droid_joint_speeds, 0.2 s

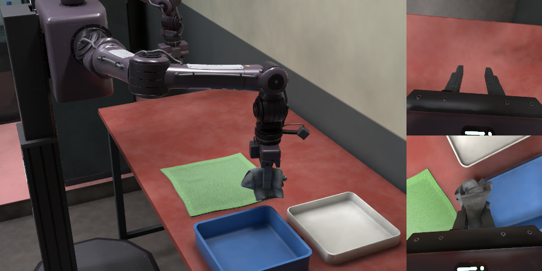R joints 132 80 -139 74 -84 9 -79, 405 -594 941, -1 1 -100, -33 -94 -1, 20. L joints 115 55 -122 110 -75 10 52, 451 267 937, 0 0 -100, 100 0 0, 41. Torso joints 720. Base. Camera -182 -1650 1693, 32 83 -46, 93 -37 -2

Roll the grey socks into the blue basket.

[-0.55, -0.02, 0.38, -1.08, 0.01, 0.12, -1.01, 0.90, 0.01, 0.00, 0.00, 0.00, -0.01, 0.01, 0.00, 0.63, -0.005, 0.000, 0.000, 0.00]
